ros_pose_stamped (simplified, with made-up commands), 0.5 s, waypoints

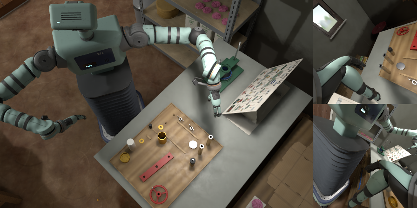R 311 -200 177, -27 0 -96, -25 97 7, 81, tips 13 -10 103, 18 89 104, 3 90 105. L 498 483 280, -1 1 -100, -100 -2 1, 75, tips 12 4 105, 18 -83 105, 4 -83 105. Base. Camera 976 129 1447, -44 8 -89, 28 96 -6
right_pose: {position: {x: 0.3114, y: -0.1998, z: 0.1769}, orientation: {x: 0.130, y: -0.982, z: -0.017, w: 0.133}}
right_gripper: {position: 0.0806}
right_thumb: {thumb_x: 0.0126, thumb_y: -0.0103, thumb_z: 0.1033}
right_index: {index_x: 0.0178, index_y: 0.0890, index_z: 0.1043}
right_middle: {middle_x: 0.0034, middle_y: 0.0896, middle_z: 0.1053}
left_pose: {position: {x: 0.4976, y: 0.4833, z: 0.2805}, orientation: {x: 0.715, y: -0.700, z: -0.007, w: 0.001}}
left_gripper: {position: 0.0750}
left_thumb: {thumb_x: 0.0122, thumb_y: 0.0044, thumb_z: 0.1046}
left_index: {index_x: 0.0179, index_y: -0.0834, index_z: 0.1051}
left_middle: {middle_x: 0.0037, middle_y: -0.0831, middle_z: 0.1055}
base: {forward: 0.0000, left: 0.0000, turn_left: 0.000}

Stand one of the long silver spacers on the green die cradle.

right_pose: {position: {x: 0.3114, y: -0.1998, z: 0.1771}, orientation: {x: 0.130, y: -0.982, z: -0.017, w: 0.134}}
left_pose: {position: {x: 0.5916, y: 0.4528, z: 0.1688}, orientation: {x: 0.693, y: -0.721, z: -0.001, w: -0.001}}
left_gripper: {position: 0.0753}
left_thumb: {thumb_x: 0.0121, thumb_y: 0.0051, thumb_z: 0.1045}
left_index: {index_x: 0.0179, index_y: -0.0837, index_z: 0.1051}
left_middle: {middle_x: 0.0038, middle_y: -0.0837, middle_z: 0.1054}
